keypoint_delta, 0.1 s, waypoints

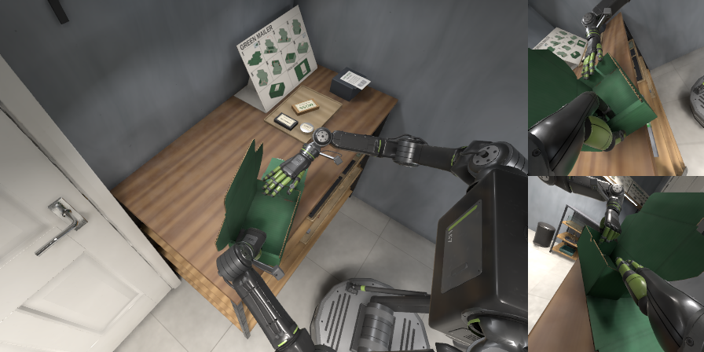R 86 893 564, -26 90 -35, -72 -42 -56, 30, tips 56 104 75, 27 143 97, 4 153 102, -17 144 98, -41 125 83. L -20 863 327, -1 100 2, -33 1 -94, 4, tips 16 -32 124, 17 -51 122, 6 -51 68, -10 -44 55, -22 -41 51. Base. Camera 1770, 0 82 58, 100 0 0

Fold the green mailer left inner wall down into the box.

R499503499498498499504503504t500500500i500500500m500500500r499500499l500499501 L496504497507500505503500497t501479493i501506497m500503500r500501502l501500502 B500500500
